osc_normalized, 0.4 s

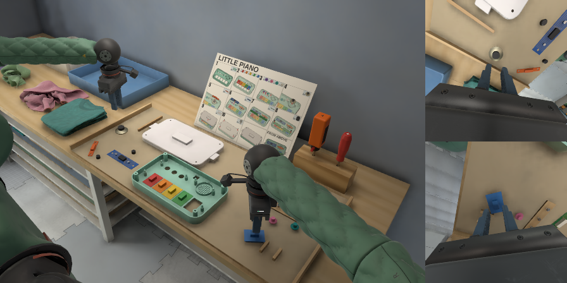R 583 -264 71, 1 -1 -100, 77 64 0, 28. L 645 432 129, 0 0 -100, -93 -38 0, 22. Camera 33 -596 802, 60 54 -59, 67 -74 1

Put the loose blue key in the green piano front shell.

[-0.001, -0.002, -0.056, 0.000, 0.000, 0.000, 0.50, 0.000, -0.001, 0.000, 0.000, 0.000, 0.000, 0.60]
